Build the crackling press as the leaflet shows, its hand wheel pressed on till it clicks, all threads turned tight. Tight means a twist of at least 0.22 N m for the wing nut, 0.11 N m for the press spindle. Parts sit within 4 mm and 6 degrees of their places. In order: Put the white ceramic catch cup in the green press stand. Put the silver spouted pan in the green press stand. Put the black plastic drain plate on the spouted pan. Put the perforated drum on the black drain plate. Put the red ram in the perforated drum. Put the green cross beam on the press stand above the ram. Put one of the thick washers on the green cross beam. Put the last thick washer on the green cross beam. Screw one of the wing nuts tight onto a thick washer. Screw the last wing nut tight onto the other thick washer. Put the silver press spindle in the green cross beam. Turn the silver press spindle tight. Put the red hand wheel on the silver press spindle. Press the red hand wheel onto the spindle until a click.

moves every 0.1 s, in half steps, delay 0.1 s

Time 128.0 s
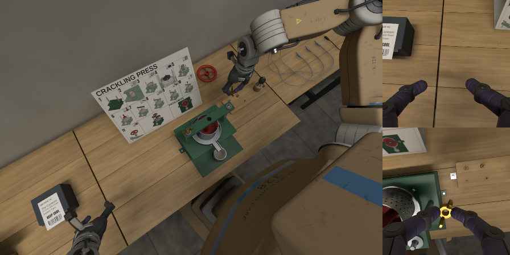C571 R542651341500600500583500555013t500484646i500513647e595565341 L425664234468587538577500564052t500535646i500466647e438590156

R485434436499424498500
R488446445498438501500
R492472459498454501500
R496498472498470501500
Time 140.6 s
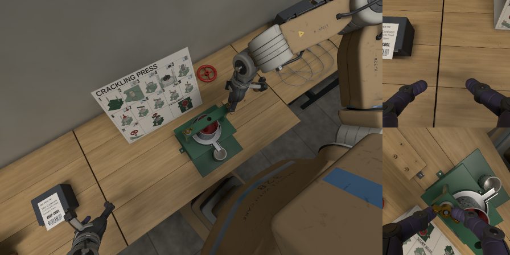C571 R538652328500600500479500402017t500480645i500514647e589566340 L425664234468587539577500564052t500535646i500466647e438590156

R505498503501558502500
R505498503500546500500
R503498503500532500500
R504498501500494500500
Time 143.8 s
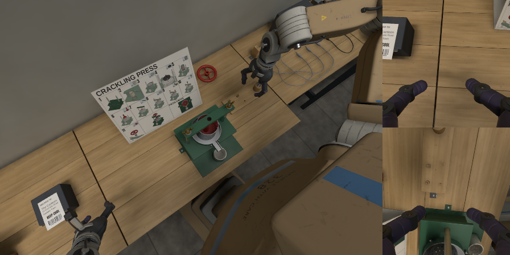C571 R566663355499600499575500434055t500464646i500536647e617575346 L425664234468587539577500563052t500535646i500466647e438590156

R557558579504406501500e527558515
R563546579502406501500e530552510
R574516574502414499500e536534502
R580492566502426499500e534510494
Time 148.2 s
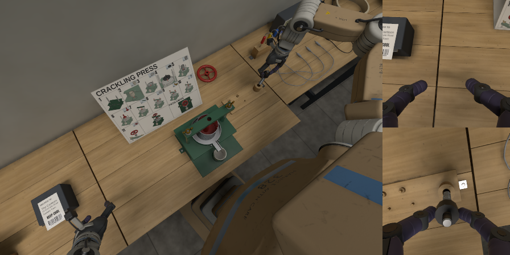C571 R591677382500600500594500533026t500480646i500522646e629591348 L425664234468587538577500564052t500535646i500466647e438590156

hold
R501496498
R499494496
R490488488500496500500
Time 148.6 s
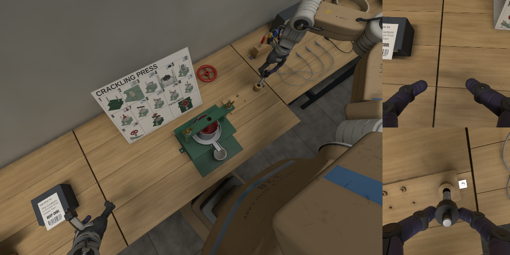C571 R591677382500600500594500533026t500480646i500522646e629591348 L425664234468587538577500564052t500535646i500466647e438590156

R475478480500492500500
R454462464500484500500
R437450450500478500500e469462501
R423440439500472500500e456446499
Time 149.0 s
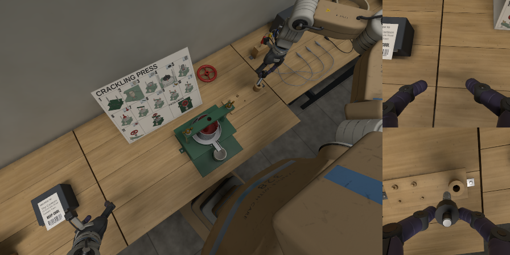C571 R582671376500600500590500543026t500480646i500522646e626587348 L425664235468587538577500564052t500535646i500466647e438590156

R413434434500470500500e444438496
R410432431500468500500e435436492
R410432429500468500500e430430483
R410430429498468501500
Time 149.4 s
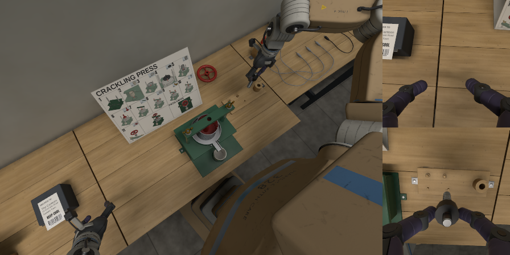C571 R564658362500600501579499562026t500480646i500522646e614574347 L425664234468587538577500564052t500535646i500466647e438590156

R410432431498468501500e423440473
R409430431499468502500e421438465
R411432433501470502500e423444458
R412432430501470502500
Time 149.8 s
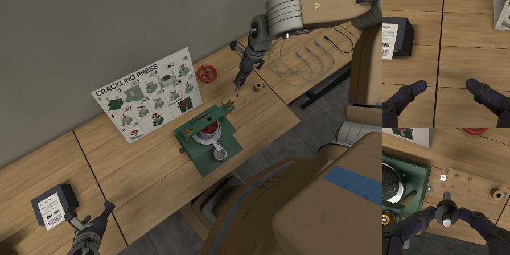C571 R546644349500600501563499577026t500480646i500522646e599562340 L425664234468587538577500564052t500535646i500466647e438590156

R411432426501468502500
R417440418499466502500e427456443
R426450412499468502500e436458438
R436458404498470501500e440468439
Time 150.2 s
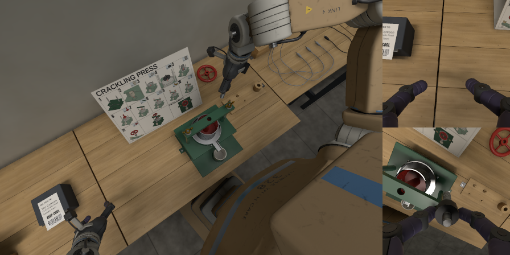C571 R528632332499600501544499590026t500480646i500522646e584553328 L425664234468587538577500564052t500535646i500466647e438590156

R449468405498472501500
R464488423498478501500
R478508446498484501500
R490524472
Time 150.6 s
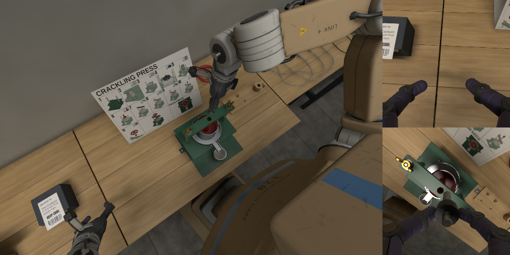C571 R519630316499600501529500596026t500480646i500522646e576550320 L425664234468587539577500564052t500535646i500466647e438590157

R499528490
R504520499
hold
hold
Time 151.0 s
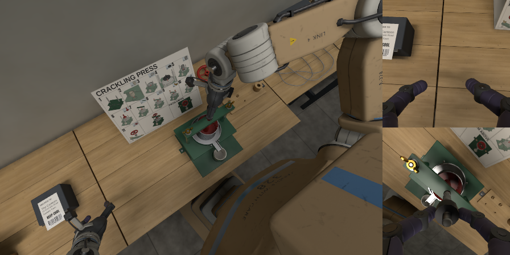C571 R518634315499600500528500596026t500480646i500522646e574552322 L425664234468587539577500564052t500535646i500466647e438590156

hold
hold
R504498501
R507498502
R507498502
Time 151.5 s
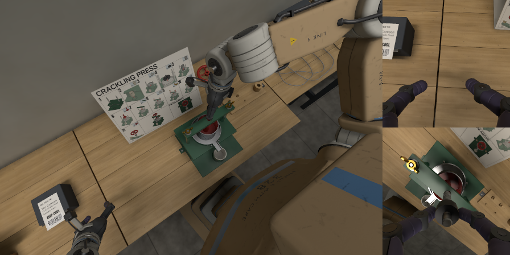C571 R518634315499600500528500596026t500480646i500522646e574552322 L425664234468587539577500564052t500535646i500466647e438590156

hold
hold
hold
R504498499500486500500
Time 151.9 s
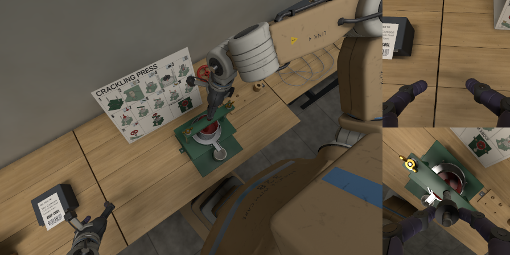C571 R519634315499600500528500596026t500480646i500522646e575552322 L425664234468587539577500564052t500535646i500466647e438590156

R504500501500472500500
R504500501500454500500
R504500501500442500500
R504500499500434500500
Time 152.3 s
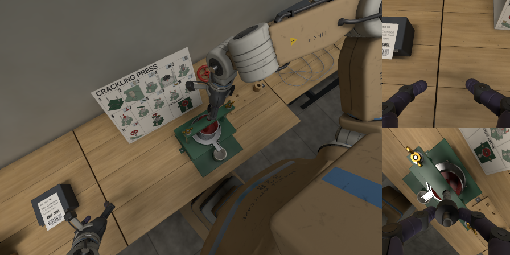C571 R519635315499600500499500600026t500480646i500522646e575552321 L425664234468587539577500564052t500535646i500466647e438590156

R506502500500432500500
R506502500498440501500
R504502501498452501500
R504504499500470500500
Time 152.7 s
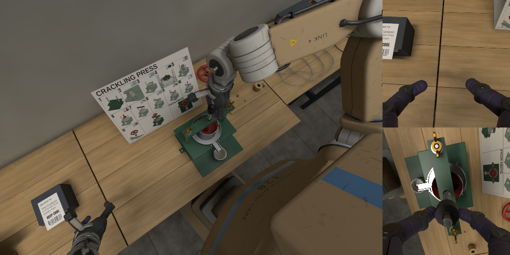C571 R519636315500600499458501591026t500480646i500522646e575551321 L425664234468587539577500564052t500535646i500466647e438590156

R504506499
R504504499500512500500
R504500501500536500500
R504500501500572500500
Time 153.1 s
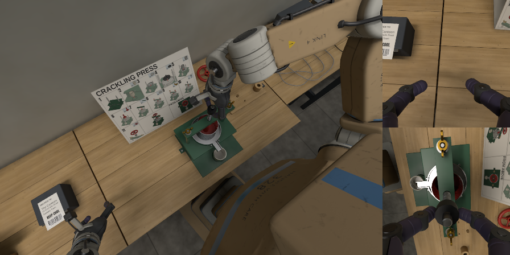C571 R519637315500600499463501593026t500480646i500522646e575551321 L425664234468587539577500564052t500535646i500466647e438590156

R504502499500602500500
R504502499500622500500
R504502499500624500500
R504500499500626500500e490516509
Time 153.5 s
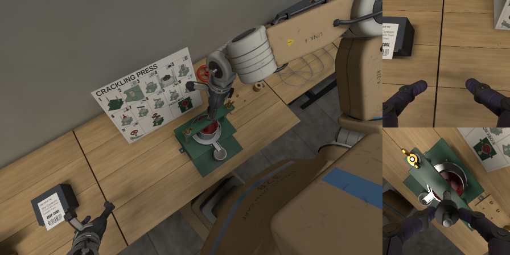C571 R519637315499600500538501593026t500480646i500522646e574555324 L425664234468587539577500564052t500535646i500466647e438590157

R504500499500626500500e492506500
R504502499500626500500
R504502499502626499500e491502497
R504500501500624500500e492500494
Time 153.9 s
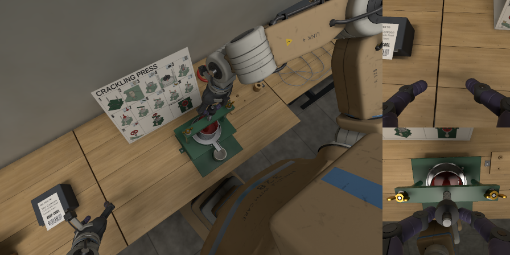C571 R519637315499600501596501529026t500480646i500522646e573556325 L425664234468587539577500564052t500535646i500466647e438590156

R504500501500622500500e491498492
R504500501500622500500e491502497
R504500501500624500500e490502495
R504502501500624500500e491504497
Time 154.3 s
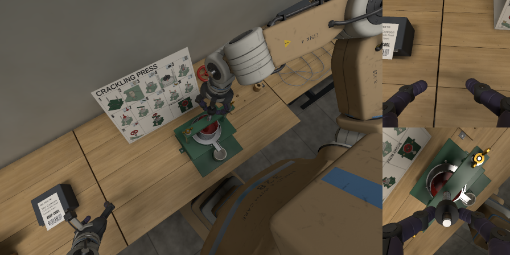C571 R519637315500600501584501446026t500480646i500522646e573555324 L425664234468587539577500564052t500535646i500466647e438590157

R504500501500622500500e493502496
R504500501500624500500e491504498
R504500501500624500500e493500496
R504500501500626500500
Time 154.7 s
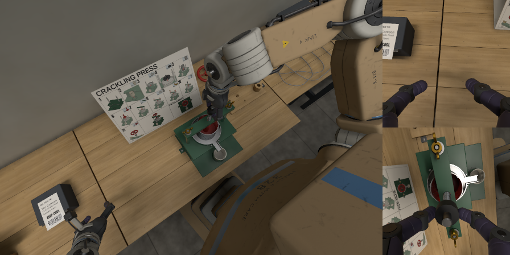C571 R519638315501600501503501400026t500480646i500522646e572555324 L425664234468587539577500564052t500535646i500466647e438590157

R504500501500624500500e495502497
R504500501500624500500i500478492
R504500501500622500500e498500499
R504500501500624500500
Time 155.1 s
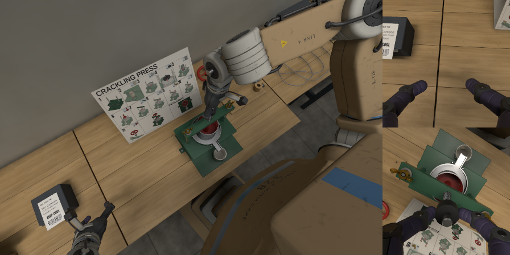C571 R519638316501600500433501426026t500480646i500522646e572556324 L425664234468587539577500564052t500535646i500466647e438590157

R506500498500622500500e500500500
R504500499501624502500e501504504
R504500499501626502500e502498499
R504500499500624500500
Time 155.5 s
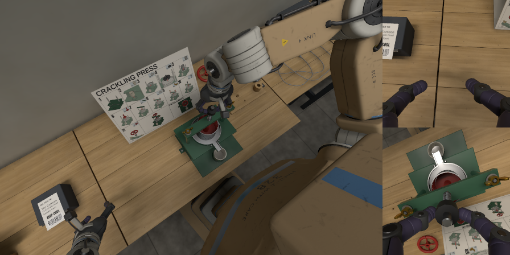C571 R519638315501600499400501503026t500480646i500522646e573556325 L425664234468587539577500564052t500535646i500466647e438590157

R504500499500616500500e496510507
R504500501500574500500
R504500501501530502500
hold
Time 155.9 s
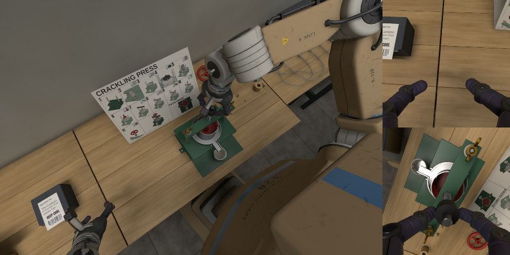C571 R519638315500600499417501555026t500480646i500522646e573557326 L425664234468587539577500564052t500535646i500466647e438590157

hold
R504498501500500500500
hold
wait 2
R504498501500492500500t500514495i500481494
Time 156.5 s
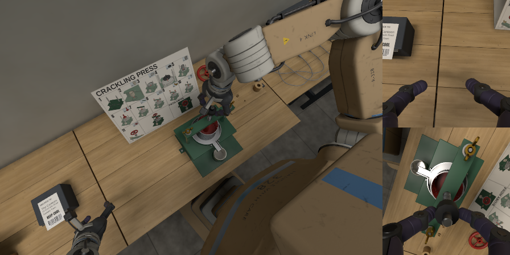C571 R519638315500600499417500556026t500480646i500522646e573557326 L425664234468587539577500564052t500535646i500466647e438590157

R504500501500476500500t500506498i500492498
R502500501500438500500t500499500i500501500
R502500501500400500500t500497500i500503500
R501500502500380500500t500496500i500503500e496484480
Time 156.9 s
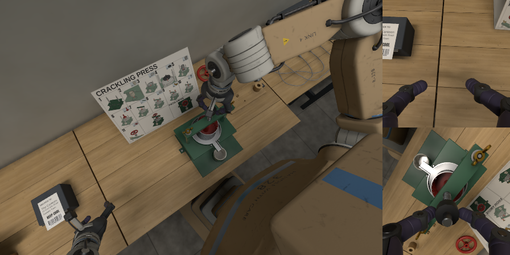C571 R519638316501600499400501509031t500477646i500525647e573556325 L425664234468587539577500563052t500535646i500466647e438590157

R500498500500376500500t500498500
R501498498500374500500i500500499
R502498499500376500500t500498500i500499500e499482477
R502498499500374500500i500500501
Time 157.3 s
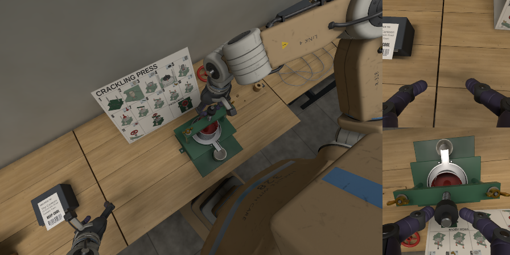C571 R519638316501600500423501437033t500475646i500525646e573552321 L425664234468587539577500564052t500535646i500466647e438590156

R502496499500374500500i500500501
R502496499500376500500
R502498499500378500500e499482477
R502498499498378501500
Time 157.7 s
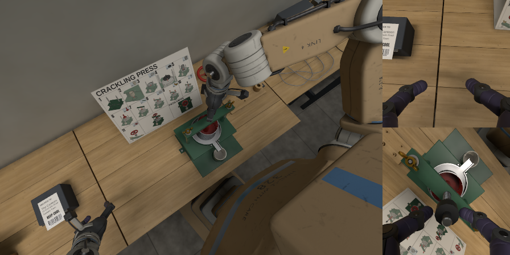C571 R518638315501600501499501400035t500474646i500525647e573549317 L425664234468587539577500564052t500535646i500466647e438590157

R503496497498374501500e501492489
R503498497498374501500e500502500
R504498499501374502500
R504498499501374502500e498502501
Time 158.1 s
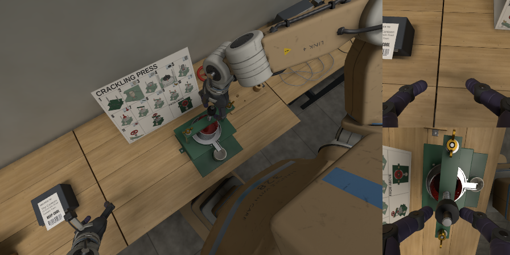C571 R518638315500600500577500436035t500474646i500525647e574547315 L425664234468587539577500564052t500535646i500466647e438590157

R503496497500374500500
R504498499500376500500e497504503
R504498499500378500500e498506507
R506498498498376501500
